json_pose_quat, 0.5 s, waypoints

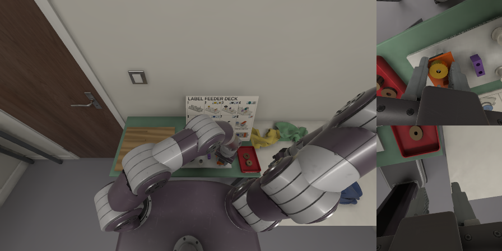R 224 -405 1045, 1 0 -100, 1 -100 0, 39. L 302 -189 926, 0 0 -100, 57 82 0, 35. Base. Head 0 55. Camera 13 -3 1685, 57 0 -82, 0 -100 0
{"right": {"position": [0.224, -0.405, 1.045], "rotation": [0.002, 1.000, 0.003, 0.003], "gripper": 0.039}, "left": {"position": [0.302, -0.189, 0.926], "rotation": [0.001, -0.299, -0.954, 0.000], "gripper": 0.035}, "base": [0.000, 0.000, 0.000], "head": [0.000, 0.961]}

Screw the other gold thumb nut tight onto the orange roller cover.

{"left": {"position": [0.303, -0.189, 0.926], "rotation": [-0.003, -0.193, -0.981, -0.002], "gripper": 0.032}, "head": [0.002, 0.960]}
